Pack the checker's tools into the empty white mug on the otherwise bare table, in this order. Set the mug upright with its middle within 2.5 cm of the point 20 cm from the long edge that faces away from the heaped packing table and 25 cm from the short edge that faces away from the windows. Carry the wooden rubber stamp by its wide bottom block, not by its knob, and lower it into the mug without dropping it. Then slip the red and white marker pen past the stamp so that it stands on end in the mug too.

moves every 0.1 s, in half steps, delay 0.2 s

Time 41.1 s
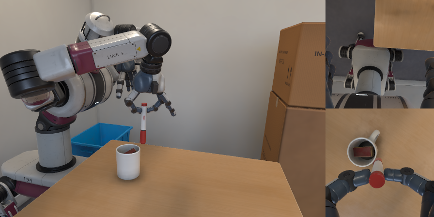C515 R485550424487594530592500539013t500481629i523590638m500512631r477591638e420517382 L462546488500600500474500403126t500576645i523426647m500426647r477426647e485493564

R438512521498500496500
R441518519500500496500
R457522516e468524482
R477524510500500498500e487528487 Le502504496
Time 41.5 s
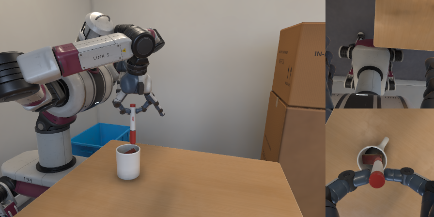C515 R474553428490595529592497539013t500481629i523590638m500512631r477591638e410519378 L461546488500600500474500403126t500576645i523426647m500426647r477426647e485493564

R491524507500500500500e497524492 Le496494502
R496518506
R496516506
R500524504
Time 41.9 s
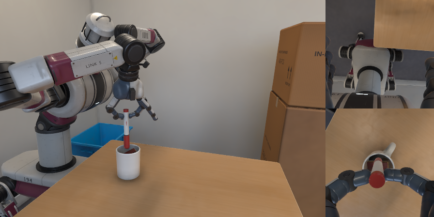C515 R470558430491595529592497539013t500481629i523590638m500512631r477591638e408524376 L461546488500600500474500403126t500576645i523426647m500426647r477426647e485493564

R502528500
R500530498
R500536498
R502544498
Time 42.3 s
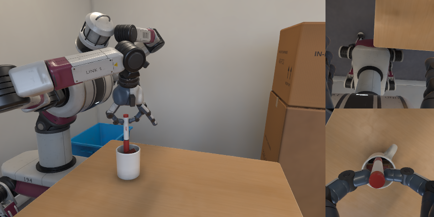C515 R470563430491595530592497539013t500481629i523590638m500512631r477591638e408526375 L461546488500600500474500403126t500576645i523426647m500426647r477426647e485493564

R502546498
R500544498
R500540498
R500528498
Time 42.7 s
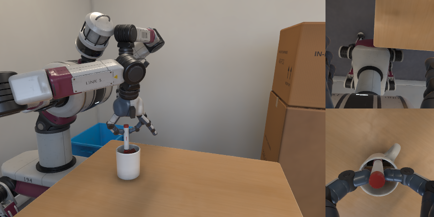C515 R471573430491595530592497539013t500481629i523590638m500512631r477591638e407529374 L462546488500600500474500403126t500576645i523426647m500426647r477426647e485493564

R500516500
hold
R500502500
hold
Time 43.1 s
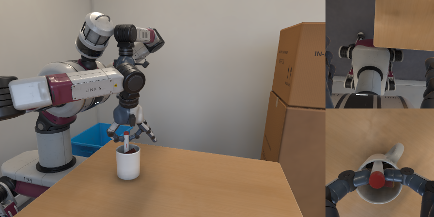C515 R471577430491595530592497539013t500481629i523590638m500512631r477591638e407530374 L461546488500600500474500403126t500576645i523426647m500426647r477426647e485493564

hold
Rt500502499m500497499
Rt500501500m500499500
Rt500499500m500501500
Rt500498500m500502500
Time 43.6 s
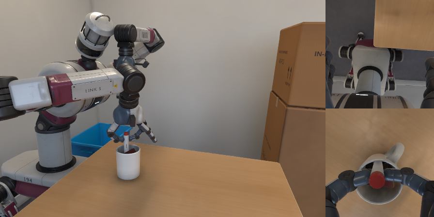C515 R471577429491595530592497539013t500481629i523590638m500512631r477591638e407530374 L462546488500600500474500403126t500576645i523426647m500426647r477426647e485493564

Rt500496500m500503500
Rt500495500m500504499
Rt500495500i500506496m500508500r500506496
Rt500498500i500509494r500509493
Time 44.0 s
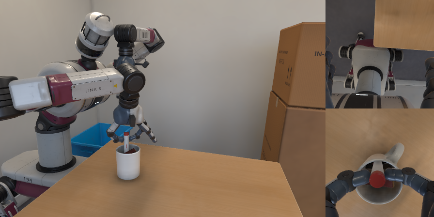C515 R471577429491595530592497539018t500479629i523590638m500514631r477591638e407530374 L461546488500600500474500403126t500576645i523426647m500426647r477426647e485493564

Ri500510493r500509493
Ri500507494
hold
Ri500502498r500503497
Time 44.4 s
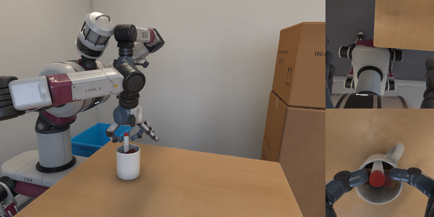C515 R471577429491595530592497539028t500476629i523600632m500521631r477598633e407530374 L462546488500600500474500403126t500576645i523426647m500426647r477426647e485493564

Rt500498500i500504496m500504500r500502498
R500492500t500492500i500504496m500509500r500502498
R500482500r500504497
R500466500
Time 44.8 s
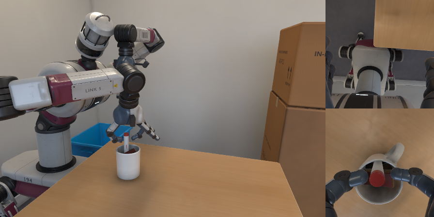C515 R471577429491595530592497539030t500475629i523599632m500523631r477600632e407530374 L462546488500600500474500403126t500576645i523426647m500426647r477426647e485493564

R500450500r500502498e504488504
R500432500m500501499e506482505
R500422500t500496502i500504496m500505504e507474507
R500422502t500495504e513472511
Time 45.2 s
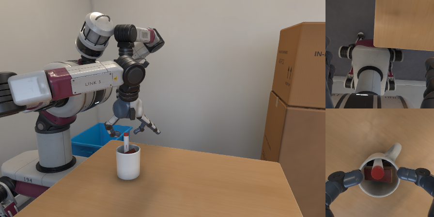C515 R471569429491595530592497539044t500468629i523598633m500530631r477602629e407527375 L461546488500600500474500403126t500576645i523426647m500426647r477426647e485493564

R500430502t500496504
R500450500
R500466500i500504496
hold
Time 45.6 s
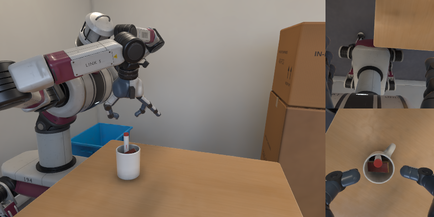C515 R470552430491595530592497539054t500464633i523598633m500535635r477602629e409522377 L461546488500600500474500403126t500576645i523426647m500426647r477426647e485493564

R502496500
R500500500i500506494
hold
hold
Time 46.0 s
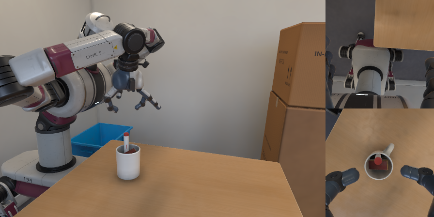C515 R471550429491595530592497539054t500463633i523598633m500535635r477602629e410521377 L462546488500600500474500403126t500576645i523426647m500426647r477426647e485493564

Ri500504496
hold
hold
hold
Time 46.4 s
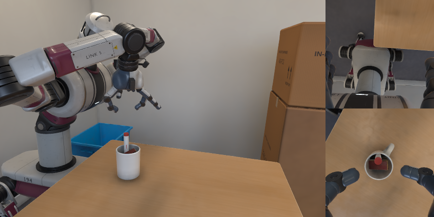C515 R471550430491595530592497539054t500464633i523599633m500535635r477602629e410521377 L462546488500600500474500403126t500576645i523426647m500426647r477426647e485493564

hold
Ri500504496
hold
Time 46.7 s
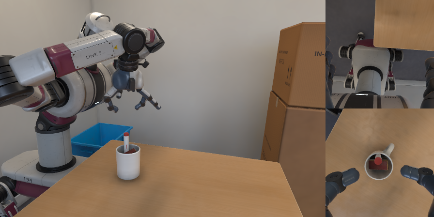C515 R471550430491595530592497539054t500463633i523598633m500535635r477602629e410521377 L462546488500600500474500403126t500576645i523426647m500426647r477426647e485493564

hold
hold
Ri500504496
hold
hold
hold
Ri500506494
hold
Ri500504496
Ri500504496
hold
Ri500504496
hold
hold
hold
Ri500504496
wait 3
Ri500506494
done
